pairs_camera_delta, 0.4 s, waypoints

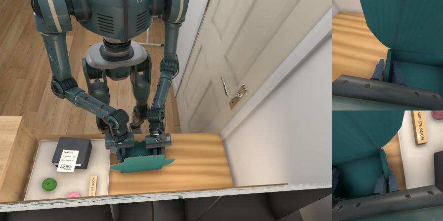R -196 197 844, -10 79 60, -97 5 -22, 9. L -26 227 872, 10 98 16, -99 11 -8, 22. Base. Camera 875, 16 -54 -83

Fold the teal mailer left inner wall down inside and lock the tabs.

R: position x=+1 y=+1 z=+0 rotation rx=+0.2 ry=-0.4 rz=-0.5 grip=-9 | L: position x=-2 y=+10 z=+14 rotation rx=-0.3 ry=+0.0 rz=-1.2 | base forward=+0 left=+0 turn_left=+0.0
